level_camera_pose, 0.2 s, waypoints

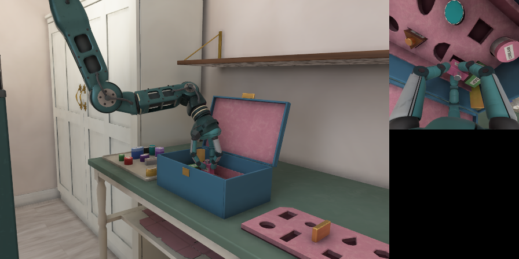R 54 276 950, 13 99 2, -64 7 77, 20, tips 0 -18 152, 16 9 152, -16 9 152. Base. Camera 349, 0 17 99, 100 -2 0
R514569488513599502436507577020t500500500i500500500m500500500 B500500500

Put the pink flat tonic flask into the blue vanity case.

R514570487511599501436506577005t500508497i489494494m511494495
